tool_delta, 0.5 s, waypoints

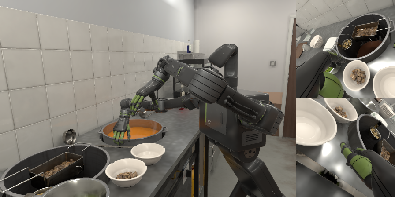R -147 452 1064, 2 100 4, -31 5 -95, 0, tips 64 95 80, 23 80 105, 4 84 111, -14 79 106, -24 38 55. L -18 220 852, 0 100 0, 95 0 31, 96, tips 15 12 123, 21 -106 124, 4 -106 125, -13 -107 122, -28 -104 102. Camera 510, -1 19 98, 100 3 0

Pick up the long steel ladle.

R498496550t500500500i500500501m500500500l500500501 L500500500500500500500
